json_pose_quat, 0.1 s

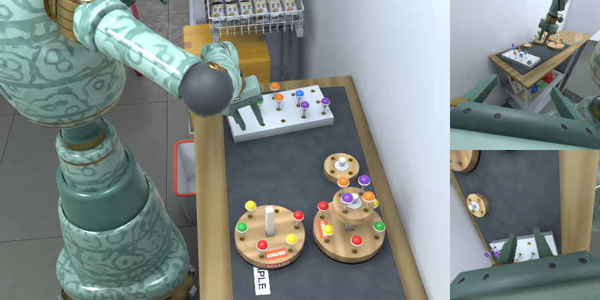R 333 -363 135, 27 -16 -95, -83 45 -32, 36. L 315 133 199, 27 -90 -35, -96 -20 -22, 110. Base. Camera -205 -1184 1095, 33 59 -73, 84 -54 -6
{"right": {"position": [0.333, -0.363, 0.135], "rotation": [0.078, -0.505, 0.848, -0.141], "gripper": 0.036}, "left": {"position": [0.315, 0.133, 0.199], "rotation": [0.285, 0.597, -0.564, 0.495], "gripper": 0.110}, "base": [0.000, 0.000, 0.000]}

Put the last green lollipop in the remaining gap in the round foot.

{"right": {"position": [0.368, -0.319, 0.137], "rotation": [0.085, -0.538, 0.827, -0.136]}}
